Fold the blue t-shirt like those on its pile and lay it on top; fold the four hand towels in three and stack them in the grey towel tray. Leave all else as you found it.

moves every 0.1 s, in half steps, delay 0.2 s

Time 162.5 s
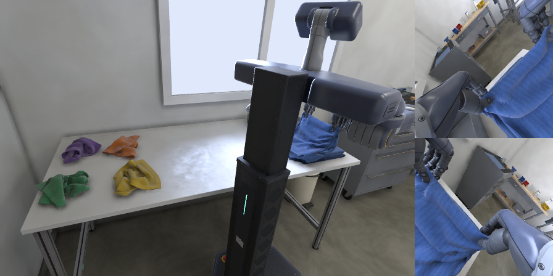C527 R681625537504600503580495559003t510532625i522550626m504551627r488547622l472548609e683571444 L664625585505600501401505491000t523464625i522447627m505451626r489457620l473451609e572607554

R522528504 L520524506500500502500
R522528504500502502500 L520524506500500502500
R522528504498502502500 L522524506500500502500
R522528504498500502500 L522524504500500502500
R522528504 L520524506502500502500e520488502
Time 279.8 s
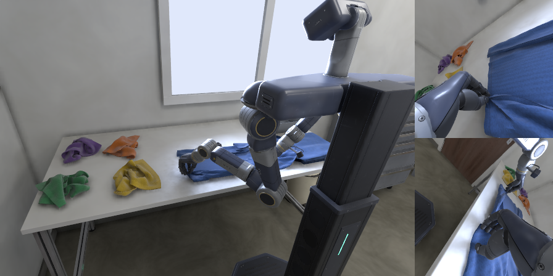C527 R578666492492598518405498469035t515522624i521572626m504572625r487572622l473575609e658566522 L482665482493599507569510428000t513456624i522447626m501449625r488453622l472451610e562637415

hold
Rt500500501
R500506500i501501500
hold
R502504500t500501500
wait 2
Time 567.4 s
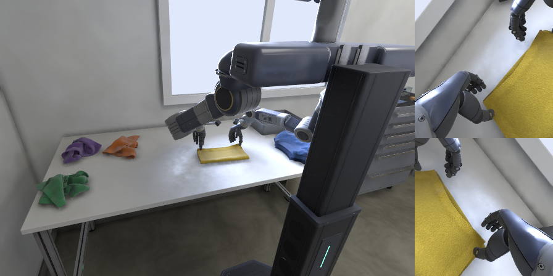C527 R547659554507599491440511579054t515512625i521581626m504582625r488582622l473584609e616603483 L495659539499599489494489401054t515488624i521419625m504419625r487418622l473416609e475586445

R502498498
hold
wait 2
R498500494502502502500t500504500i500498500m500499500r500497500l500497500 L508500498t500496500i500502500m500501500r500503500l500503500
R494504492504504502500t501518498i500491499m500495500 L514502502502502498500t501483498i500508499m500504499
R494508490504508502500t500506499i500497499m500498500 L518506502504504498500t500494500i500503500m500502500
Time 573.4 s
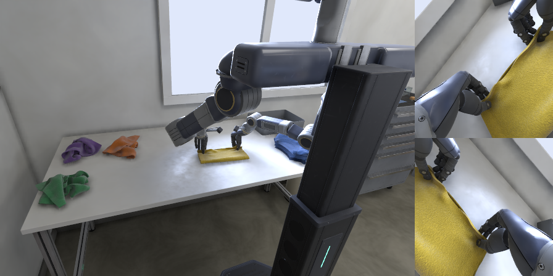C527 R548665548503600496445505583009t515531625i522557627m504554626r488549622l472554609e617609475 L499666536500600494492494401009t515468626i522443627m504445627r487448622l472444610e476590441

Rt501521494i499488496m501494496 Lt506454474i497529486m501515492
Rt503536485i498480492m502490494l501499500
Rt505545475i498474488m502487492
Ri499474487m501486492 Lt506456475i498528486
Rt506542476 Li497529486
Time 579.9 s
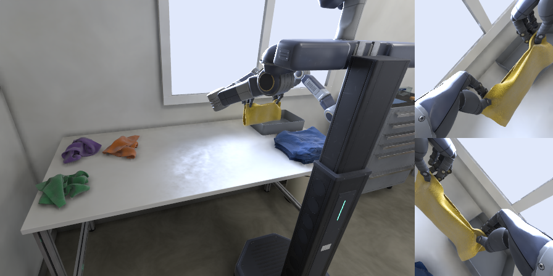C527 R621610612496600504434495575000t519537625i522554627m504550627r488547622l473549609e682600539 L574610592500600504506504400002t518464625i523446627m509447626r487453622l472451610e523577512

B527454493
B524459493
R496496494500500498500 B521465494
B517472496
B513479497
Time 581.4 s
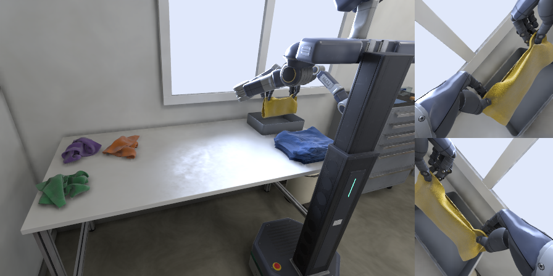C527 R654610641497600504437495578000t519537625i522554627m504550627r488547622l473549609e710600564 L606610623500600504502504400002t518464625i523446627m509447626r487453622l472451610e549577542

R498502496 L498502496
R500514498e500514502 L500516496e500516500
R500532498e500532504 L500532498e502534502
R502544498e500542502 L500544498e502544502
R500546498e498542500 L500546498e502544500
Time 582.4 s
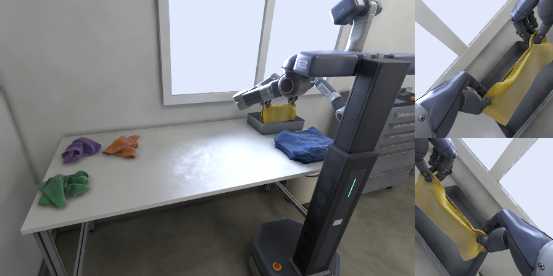C527 R654624641497600504437495578000t519537625i522554627m504550627r488547622l473549609e710614564 L606624623500600504502504400002t518464625i523446627m509447626r487453622l472451610e549591542

hold
hold
hold
R506508496 L504508500
R512518496 L508518500
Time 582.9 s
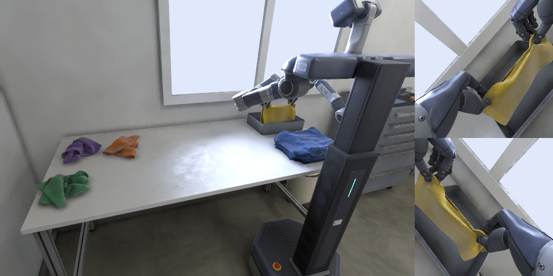C527 R654624641497600504437495578000t519537625i522554627m504550627r488547622l473549609e710614564 L606624623500600504502504400002t518464625i523446627m509447626r487453622l472451610e549591542

R516528496 L512526500
R516534496498502498500 L514532502498502500500
R514538498 L512538502
R512540502498502498500 L510542502
R506540504498502498500 L504540504498502500500
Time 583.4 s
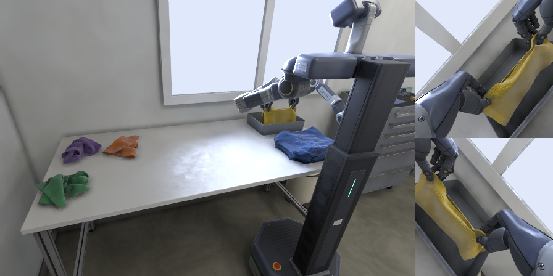C527 R658632640498600503438496578000t519537625i522554627m504550627r488547622l473549609e710617559 L609632624500600503501503400002t518464625i523446627m509447626r487453622l472451610e552594542

R500538508498502498500 L498540508496502500500e508504504
R494538516496500496500 L494538516496500500500
R490536524496500496500 L490534524496500500500
R488530530498500498500 L488530530496500500500
R491526532498500498500 L487526534
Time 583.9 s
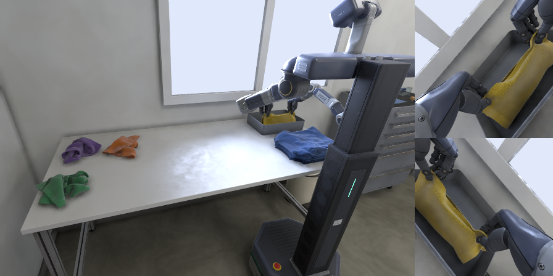C527 R657643644500600500438500579000t519537625i522554627m504550627r488547622l473549609e708617560 L609643628500600500500500400002t518464625i523446627m509447626r487453622l472451610e555596543

R489524532498500498500 L487524534498500500500
R489526532498500498500 L489524534498500500500
R489528532 L487526532498500500500
R488530530500500498500 L486530530498500500500
R490532528498502498500 L488532528498500500500
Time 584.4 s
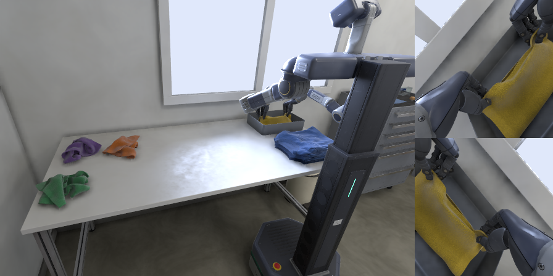C527 R654651654502600497438503579000t519537625i522554627m504550627r488547622l473549609e705612567 L606651637500600497500497400002t518464625i523446627m509447626r487453622l472451610e561595547

R492532526 L490532528498500500500
R492532522500500498500 L490530524
R492530518 L490528518
R494524512 L492524512
R498518506 L496518508
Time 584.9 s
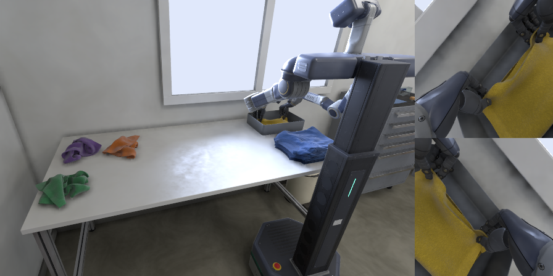C527 R651661661503600496439505579000t519537625i522554627m504550627r488547622l473549609e699607573 L603661644500600495500495400002t518464625i523446627m509447626r487453622l472451610e568595551

R500510502 L498508504
hold
hold
hold
Rt502540478i497476488m501488492r500502500l499502500 Lt503460478i496525488m496512493r500498500l500498500
Rt499520491i498492496m500502497r500508500l498510501 Lt500480491i498508496m496501497r499488501l497490501
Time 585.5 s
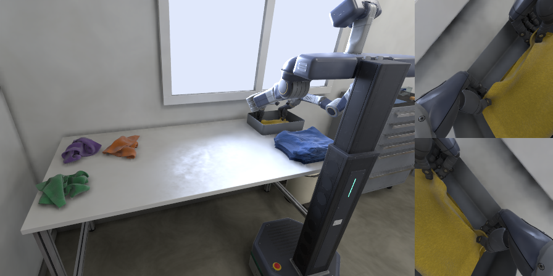C527 R651663662503600496439505579000t519537625i522553627m504550627r488547622l473549609e698606574 L603663646500600495500495400002t518464625i523446627m509447626r487453622l472451610e570595552

Rt497494499i499513500m500514500r499518501l499521501 Lt498505499i499487500m498486500r498476502l499482501
Rt496484500i500517500m499516499r500520500l500522500 Lt498515500i499483500m500486500r499475501l500481500
Rt496480501i500518499m500516499r501513499l501513499 Lt498518500i499482498m500482500r501486499
Rt497482501i500510499m500511499r501509499l501507499 L500498496i499490498m500490500r502496498l501493499
Rt498488500i500502499m500505500 Lt499504500i500498499m500496500l501495499
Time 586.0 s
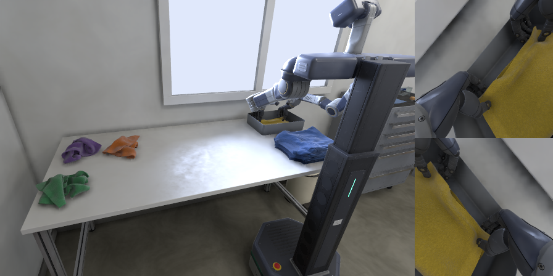C527 R651663663503600496439505579028t515526624i521570626m504568626r488567622l472572610e698606574 L602663646500600495500495400030t515475624i521429626m504432625r486427623l471430610e570595552

Rm500501500
Lt500499501
R498496498t500499500 L500496500i500501500
R498496500t501501500
R498496500t501502500 L500496500
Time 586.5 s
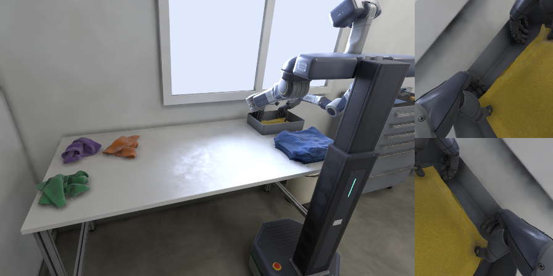C527 R651663662503600496439505579043t514515624i521573625m504573625r488572622l472575609e698606574 L602663646500600495500495400037t515479625i521427625m504427625r488427622l472425609e570595552

R498496500t501504500 L500496500
R498496500t501504500 L498494500
R498496500t501504500 L498496500
L498496500
R500496500t500502500 L500496500
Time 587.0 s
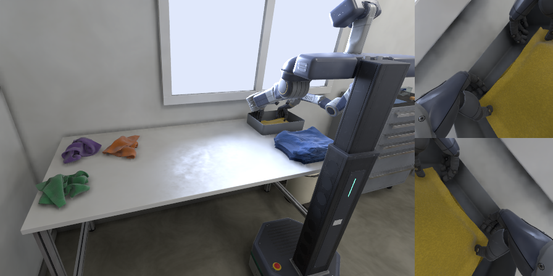C527 R651663663503600496439505579039t515519624i521573625m504573625r488572622l472575609e697606575 L602663647500600495500495400036t515479625i521428625m504427625r488427622l472425609e570595552

R500494500 L500496500
L500496498e502490506
R498496498
hold
hold
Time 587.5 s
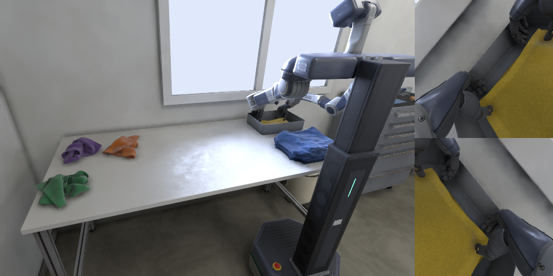C527 R651662664503600496439505579037t515521624i521573625m504573625r488572622l472575609e697605575 L602662647500600495500495400036t515479625i521428625m504427625r488427622l472425609e570593553

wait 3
R500498496 L498498496
hold
R500498496
hold
hold
R498488498 L498488498
R498478500 L498478500
R498468502 L498468502
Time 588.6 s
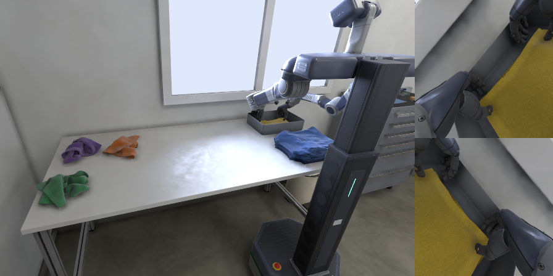C527 R650661664503600496439505579037t515521624i521573625m504573625r488572622l472575609e697605575 L602661647500600495500495400036t515479625i521428625m504427625r488427622l472425609e570593553

R498460502 L498460502
R500454498r499501500 L500454498
R502454494 L502454494
R504454492e514490508 L502454490
R502458490 L502458488
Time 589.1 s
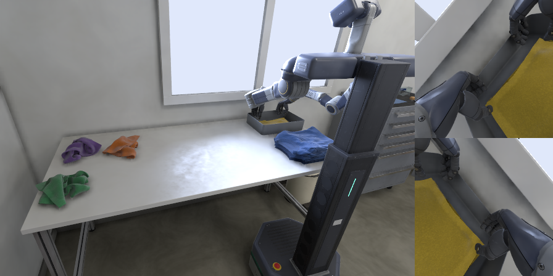C527 R650651664503600496439505579037t515521624i521573625m504573625r487573622l472575609e698603576 L602651648500600495500495400036t515479625i521428625m504427625r488427622l472425609e567590553

R502466490 L502466488
R502476490 L502476492
R502486492 L502486494
hold
R500498498
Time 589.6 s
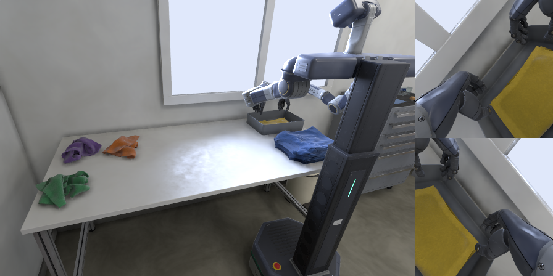C527 R651643662503600496439505579037t515521624i521573625m504573625r487573622l472575609e701603576 L602643646500600495500495400036t515479625i521428625m504427625r488427622l472425609e564589553

hold
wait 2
R500494498 L500494496e502488506
R500480498e498478502 L500482498e502476504
R500464496e498464502 L500464498e504464504
R500452496e498456504 L500454496e504458502
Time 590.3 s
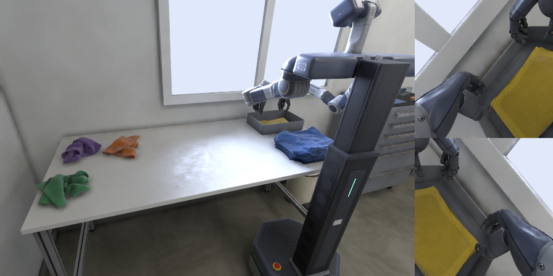C527 R651641663503600496439505579037t515521624i521573625m504573625r487573622l472575609e701601576 L602641646500600495500495400036t515479625i521428625m504427625r488427622l472425609e563586553

R500450496e496454504 L500450496e502456502
R500454498e496456504 L500456496e504458502
R500468498e496458502 L498468498e506462502
R500486498e496474500 L498484498e506478502
hold
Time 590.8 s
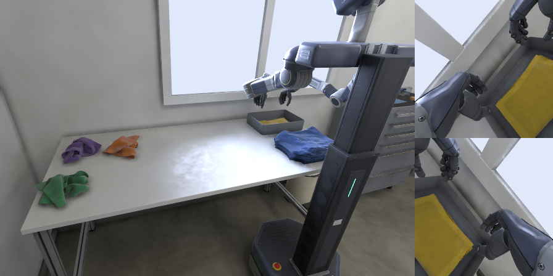C527 R651630662503600496439505579037t515521624i521573625m504573625r487573622l472575609e701590577 L602630646500600495500495400036t515479625i521428625m504427625r488427622l472425609e563575553

hold
hold
hold
R500496496 L500498496
B500503500
B499507501
